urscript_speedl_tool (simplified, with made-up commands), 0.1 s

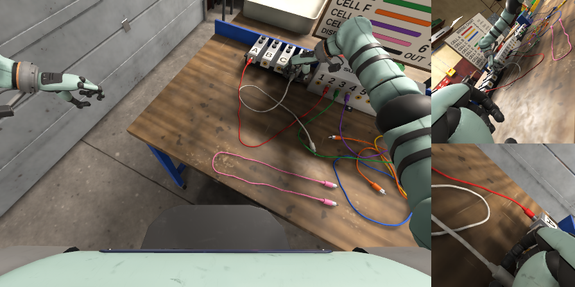R 273 487 512, -4 100 -8, -87 0 50, 11, tips 14 22 91, 14 54 93, 6 37 54. L -319 386 321, 28 96 9, -91 30 -28, 14, tips 14 -21 91, 15 -58 92, 6 -37 62. Base. Head 0 57. Camera 529, 0 89 46, 100 0 0

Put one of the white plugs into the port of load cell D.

right: speedl(in_tool([0.000, 0.000, 0.000, 0.00, 0.00, 0.00]), a=5)
right: rq_move(219)
right: set_thumb([0.000, 0.018, 0.000])
right: set_index([0.005, -0.013, 0.000])
right: set_middle([0.000, -0.003, 0.011])
left: speedl(in_tool([0.000, 0.000, 0.000, 0.00, 0.00, 0.00]), a=5)
left: rq_move(210)
left: set_thumb([0.000, 0.000, 0.000])
left: set_index([0.000, 0.000, 0.000])
left: set_middle([0.000, 0.000, 0.000])
set_base([0.000, 0.000, 0.00])
set_head([0.00, 0.00])
